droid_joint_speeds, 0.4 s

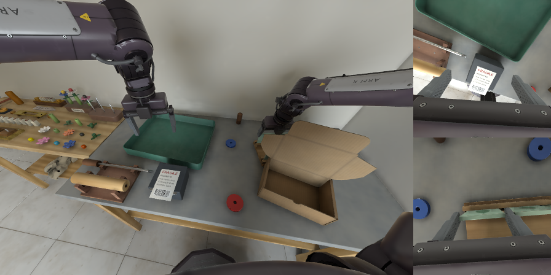R joints -43 136 22 94 -43 16 -40, 580 -376 90, 30 -3 -95, -10 -100 0, 80. L joints 139 19 -124 92 -75 45 154, 500 111 246, 0 0 -100, 0 -100 0, 110. Torso joints 658. Base. Camera 137 -12 552, 70 -9 -71, -13 -99 0

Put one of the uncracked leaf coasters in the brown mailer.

[0.08, 0.00, -0.01, 0.03, -0.05, 0.04, 0.00, 0.33, 0.00, 0.00, 0.00, 0.01, 0.00, 0.00, 0.00, 0.00, 0.000, 0.000, 0.000, 0.000]
